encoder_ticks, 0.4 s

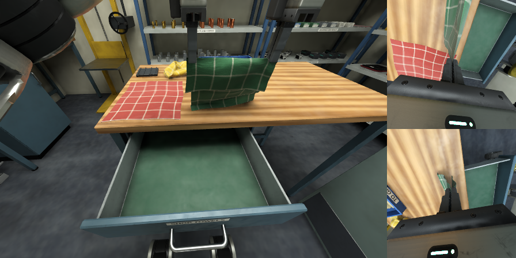R joints 126 34 -104 69 -64 107 -57, 495 -236 1021, 0 0 -100, -100 -2 0, 2. L joints 115 -5 -81 43 103 -112 -37, 492 -19 1023, 0 0 -100, -100 -2 0, 2. Torso joints 236. Base. Head -3 43. Camera 123 -4 1115, 73 -4 -68, -5 -100 0
3484,2439,861,2828,1314,3267,1403,2,3358,1995,1124,2538,3224,768,1631,2,236,0,0,2048,2016,2538

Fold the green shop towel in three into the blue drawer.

3563,2453,820,2885,1379,3277,1439,0,3432,2046,1057,2635,3351,782,1687,0,238,0,0,2048,2017,2537
